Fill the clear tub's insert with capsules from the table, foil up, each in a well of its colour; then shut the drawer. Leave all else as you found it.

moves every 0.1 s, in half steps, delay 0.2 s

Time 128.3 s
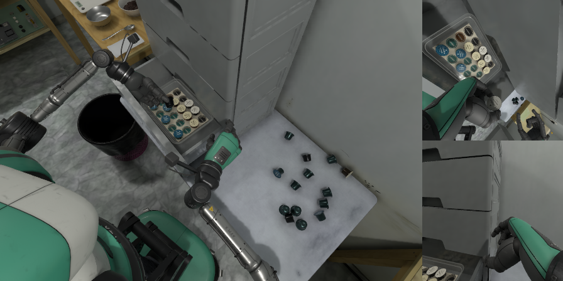C564 R507649332497564577574450544029t515516624i515578626m506543574r490540566l479539560e538646215 L462651362576511436485408465013t515472624i515433625m506455562r490458556l478458551e356646333

R589544496483506508500 L499532536537498511500
R591548496483506510500 L497534534537498511500
R591548496483508510500 L497534534535498513500
R591548496483508510500 L499536534535498513500
R591548496483508510500e508480499 L499536534535498511500
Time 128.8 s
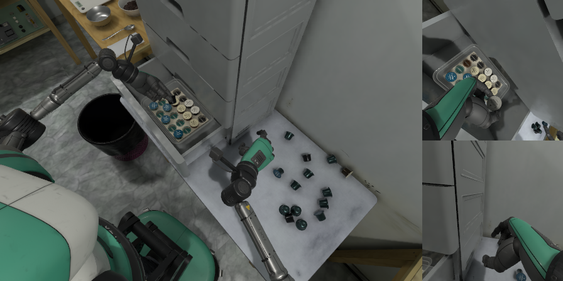C564 R532663331495575566581464546029t515516624i515578626m506543574r490540566l479539560e542640207 L461661373574539445494423437013t515472624i515433625m506455562r490458556l478458551e356644334

R592548494483508508500 L499536534535498511500
R592546494483508508500 L499538534535498511500
R589548496483506510500 L501538535537498511500
R589548496483506510500 L503538535537498513500
R591546496483508508500 L505538537535498513500
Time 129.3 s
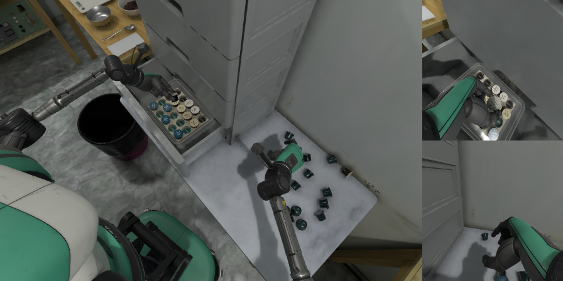C564 R556676329492584554587479545029t515516624i515578626m506543574r490540566l479539560e544636206 L461672383569562462502447415013t515472624i515433625m506455562r490458556l478458551e356644334

R589546496483508508500 L507538539535498513500
R583542497483508508500 L511538538533500511500
R573540498485506506500 L513536536529500510500
R559532498489504505500 L512530530523498509500
R545522498492504503500 L511524522517498506500
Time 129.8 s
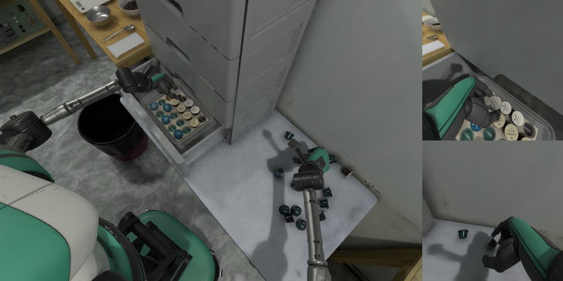C564 R580689327487590541591494541029t515516624i515578626m506543574r490540566l479539560e544635215 L462684394560578485506477403013t515472624i515433625m506455562r490458556l478458551e360647334

R525510497 L507514511510500503500
R508502499498502500500
L500500500t500490498i502510498r500499500
hold
R500500500 L500500500
